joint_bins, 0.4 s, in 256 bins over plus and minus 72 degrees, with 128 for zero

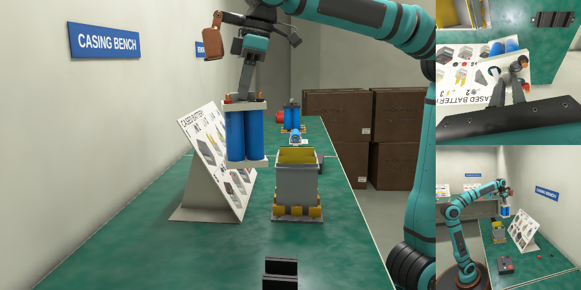R joints -32 -10 87 -4 89 16, 511 269 330, 23 7 -97, -28 96 1, 14. Camera 350 1092 403, 25 -94 -22, -97 -25 -4

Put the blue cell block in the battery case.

135 123 129 138 131 93 1
